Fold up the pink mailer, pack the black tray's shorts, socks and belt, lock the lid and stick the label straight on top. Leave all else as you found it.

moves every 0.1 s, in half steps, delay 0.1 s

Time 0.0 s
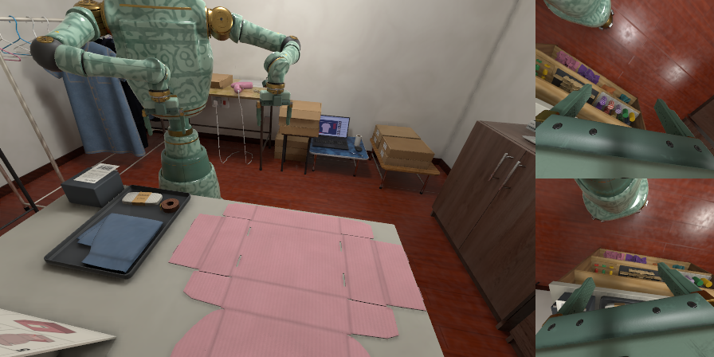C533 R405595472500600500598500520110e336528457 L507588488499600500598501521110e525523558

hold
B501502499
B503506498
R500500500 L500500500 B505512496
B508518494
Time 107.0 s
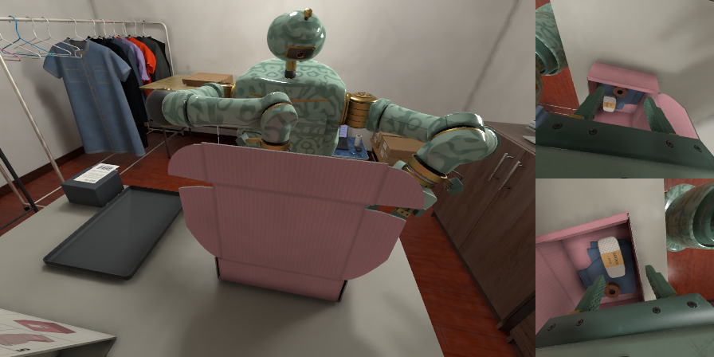C533 R507598378500600500519500598070e439548403 L561591350463593507481500402070e632560394

L497498502500500500500 B501526501
B501514500
hold
hold
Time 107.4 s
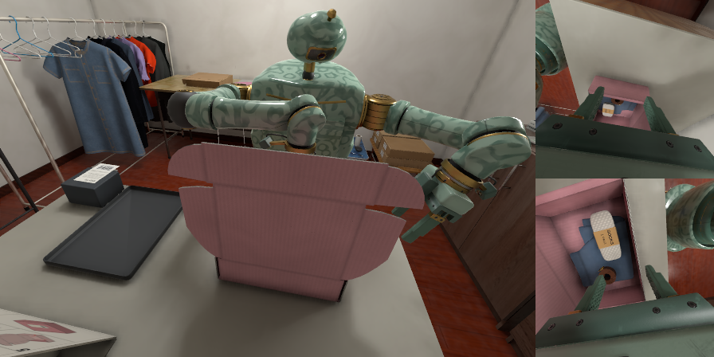C533 R519598375500600500519500598070e450548400 L573591348463593507481500402070e644560392

hold
hold
hold
hold
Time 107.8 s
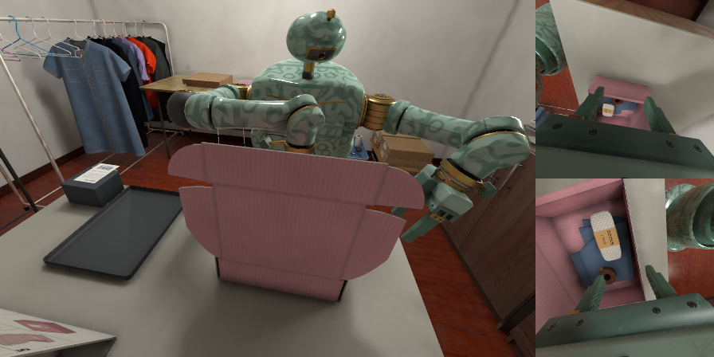C533 R518598376500600500519500598070e450548400 L572591348463593507481500402070e644560392

hold
R501516522 L487488469500500507500
R500536540500500500474 L477476438503500518460
R498552538 L470474423506500535460
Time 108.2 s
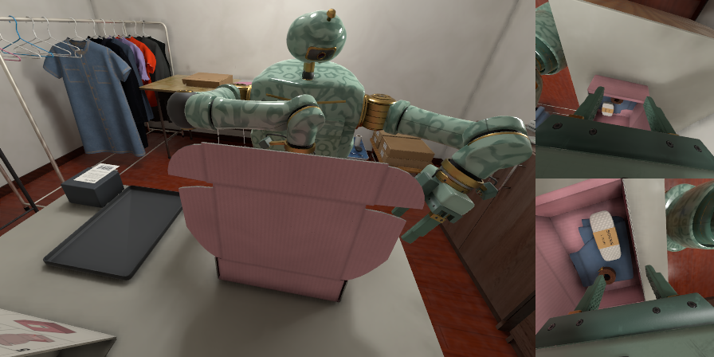C533 R518599377500600500519500598070e450549400 L571590346462592507481500402070e642560391

R500558527 L471478420508500548460
R502562513 L472484419510500557481
R501562504 L471490420508498558500
R498548501 L457496435508498554500
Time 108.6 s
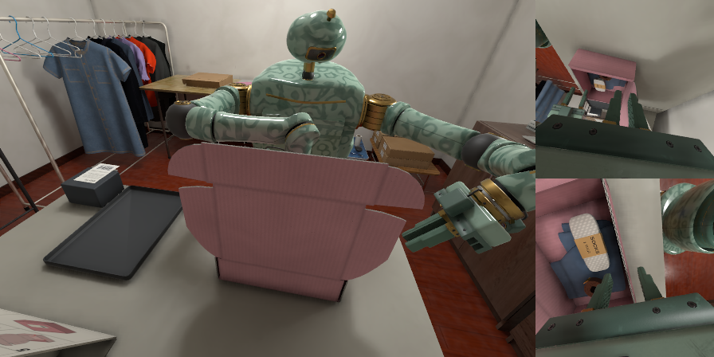C533 R518611383500600500519500598044e448556400 L565586329435575514480501402011e632564384

R500528503 L442500455506498545500e435546473
R501514502 L447500479503498528500e453540483
R500508500500502500460 L462502496e475526493
R500502500500502500460 L478498504e489514498
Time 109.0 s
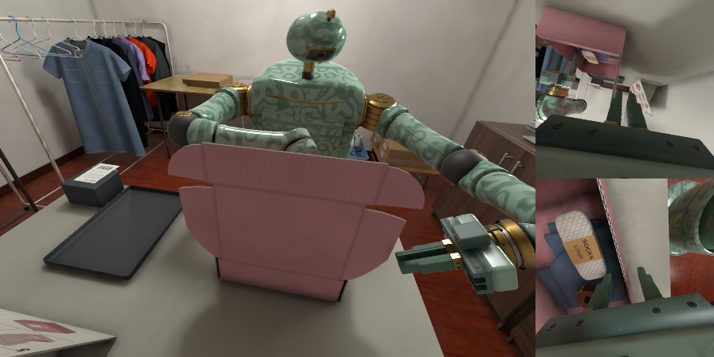C533 R518618383500600500519500598044e448562400 L556586319416552517480500402011e620572378

R500500503500500500460 L486498505e494510499
hold
hold
hold
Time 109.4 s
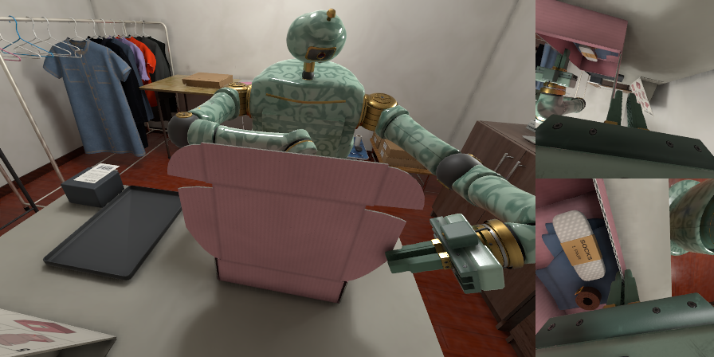C533 R518619383500600500519500598003e448562400 L551586319415550516481500402011e618574378

hold
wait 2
L497500520501500504508
L494500539502500509524
L494500542502500509500
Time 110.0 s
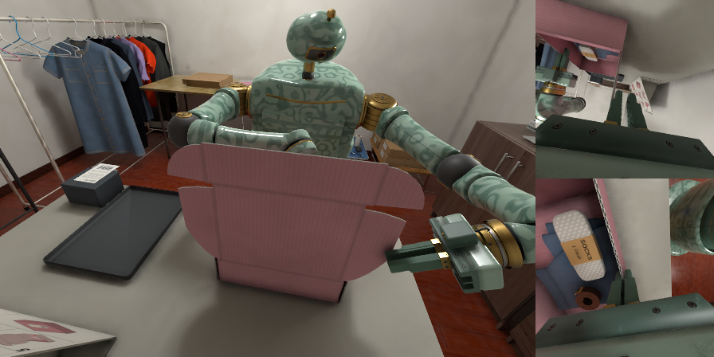C533 R518619383500600500519500598003e448562400 L551586321415549516481500402019e620575379

L490498534502502509516
L483496527503502510500
L475498526503500510510
L463498524503500510500
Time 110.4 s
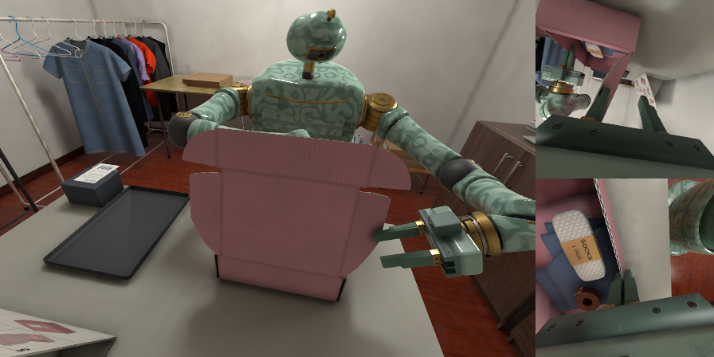C533 R518619383500600500520500598003e448562400 L550586328412543517481500402050e626580383

L455498520501500512503
L449498518500500510500
L445498516502500509500
L442498513
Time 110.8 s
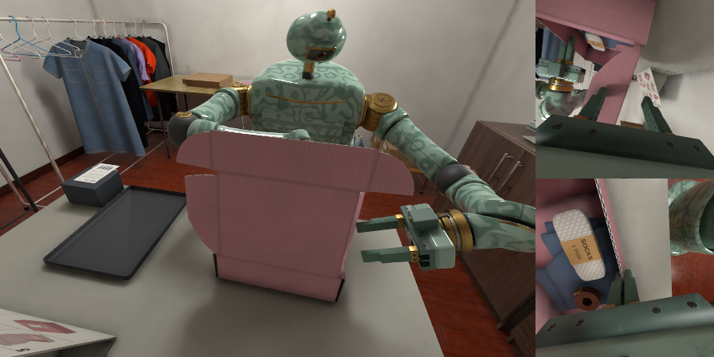C533 R518619383500600500520500598003e448562400 L542586332409537518481500402062e625585384

L445500506501500502492
L453500500
L461500494500500500472
L470498490
